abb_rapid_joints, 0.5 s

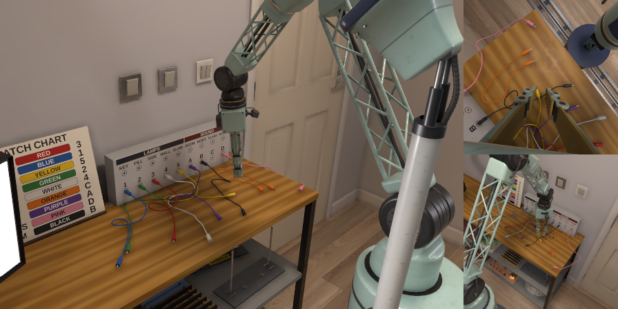R joints 1 29 114 -6 42 140, 678 -36 123, -8 -7 -99, -69 72 0, 26. Torso joints 30. Camera -284 1011 849, 62 -66 -43, -71 -70 4
MoveAbsJ [1.0,28.9,113.8,-6.4,41.9,140.0], vmax, fine, tool0;
g_MoveTo 25.8;
Set_torso [30.5];

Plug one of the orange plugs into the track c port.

MoveAbsJ [13.6,28.6,114.9,-2.7,43.3,167.4], vmax, fine, tool0;
